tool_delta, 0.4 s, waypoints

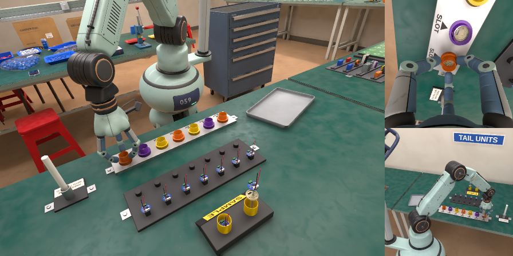R -239 396 464, 0 100 0, 34 0 -94, 33, tips 0 -25 147, 22 12 146, -21 12 146. Base. Camera 439, -5 57 82, 100 9 0

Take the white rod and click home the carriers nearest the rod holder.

R501499490500500500501t500501500i501501500m499501500 B500500500
